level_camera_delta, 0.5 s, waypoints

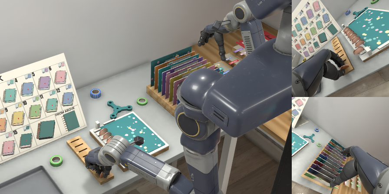R 267 922 1446, 0 100 0, -59 0 81, 96, tips 15 -12 123, 21 106 124, 4 106 125, -13 107 122, -28 104 102. L -109 1211 1110, 0 100 0, 59 0 -81, 11, tips 15 -34 124, 23 -60 125, 7 -60 125, -10 -40 66, -21 -39 60. Base. Camera 2049, 2 62 78, 100 -3 0

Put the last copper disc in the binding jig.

R500500500 L500500500500500500489t500495500i500507500m500507500r499500500l500500500 B500500500
